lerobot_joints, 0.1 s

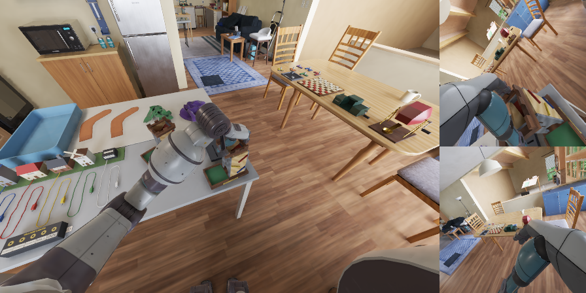R joints -14 55 86 138 71 -99 90, 338 -594 607, 72 31 -61, 36 -93 -5, 119, tips 21 -14 152, 30 130 154, 6 130 155. L joints 46 15 -45 119 -149 89 167, 575 -98 234, 31 13 -94, -37 93 1, 116, tips 21 10 153, 30 -126 154, 6 -126 155. Torso joints 554. Base. Head -4 48. Camera 127 -7 731, 66 -5 -75, -8 -100 0
{"right_j1.pos": -14.2, "right_j2.pos": 55.5, "right_j3.pos": 85.6, "right_j4.pos": 137.9, "right_j5.pos": 70.9, "right_j6.pos": -99.3, "right_j7.pos": 89.8, "right_grip.pos": 100, "right_thumb_x.pos": 21.3, "right_thumb_y.pos": -13.6, "right_thumb_z.pos": 151.9, "right_index_x.pos": 30.0, "right_index_y.pos": 129.6, "right_index_z.pos": 153.6, "right_middle_x.pos": 5.7, "right_middle_y.pos": 130.3, "right_middle_z.pos": 154.5, "left_j1.pos": 46.4, "left_j2.pos": 15.3, "left_j3.pos": -45.3, "left_j4.pos": 119.2, "left_j5.pos": -148.9, "left_j6.pos": 88.8, "left_j7.pos": 166.9, "left_grip.pos": 97, "left_thumb_x.pos": 21.0, "left_thumb_y.pos": 9.9, "left_thumb_z.pos": 152.9, "left_index_x.pos": 29.8, "left_index_y.pos": -126.1, "left_index_z.pos": 154.1, "left_middle_x.pos": 5.6, "left_middle_y.pos": -126.1, "left_middle_z.pos": 154.8, "t1.pos": 553.5, "forward.pos": 0.0, "left.pos": 0.0, "turn_left.pos": 0.0, "pan.pos": -4.3, "tilt.pos": 48.3}

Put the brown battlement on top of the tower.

{"right_j1.pos": -14.1, "right_j2.pos": 55.5, "right_j3.pos": 85.7, "right_j4.pos": 137.9, "right_j5.pos": 71.0, "right_j6.pos": -99.3, "right_j7.pos": 89.8, "right_grip.pos": 100, "right_thumb_x.pos": 21.2, "right_thumb_y.pos": -13.5, "right_thumb_z.pos": 151.9, "right_index_x.pos": 30.0, "right_index_y.pos": 129.5, "right_index_z.pos": 153.6, "right_middle_x.pos": 5.7, "right_middle_y.pos": 130.2, "right_middle_z.pos": 154.5, "left_j1.pos": 46.5, "left_j2.pos": 13.5, "left_j3.pos": -46.3, "left_j4.pos": 117.3, "left_j5.pos": -150.4, "left_j6.pos": 87.7, "left_j7.pos": 166.8, "left_grip.pos": 85, "left_thumb_x.pos": 21.3, "left_thumb_y.pos": -11.5, "left_thumb_z.pos": 157.2, "left_index_x.pos": 29.1, "left_index_y.pos": -109.6, "left_index_z.pos": 157.2, "left_middle_x.pos": 5.8, "left_middle_y.pos": -119.3, "left_middle_z.pos": 155.5, "t1.pos": 553.5, "forward.pos": 0.0, "left.pos": 0.1, "turn_left.pos": 0.0, "pan.pos": -4.4, "tilt.pos": 48.3}
